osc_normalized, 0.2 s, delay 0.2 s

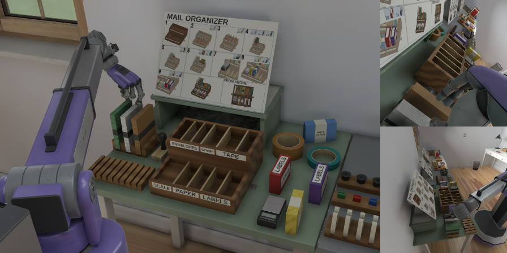R 733 220 979, 0 0 -100, -5 -100 0, 27, tips 15 27 122, 24 68 123, 7 69 123, -9 31 78, -18 32 70. Base. Camera -531 -626 1822, 75 38 -54, 41 -91 -7

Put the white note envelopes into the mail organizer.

[0.002, 0.006, -0.021, 0.000, 0.000, 0.000, 0.42, 0.000, 0.000, 0.000, 0.000, 0.000, 0.000, 0.000, 0.000, 0.000, 0.000, 0.000, 0.000, 0.000, 0.000, 0.000, 0.000, 0.000, 0.000]
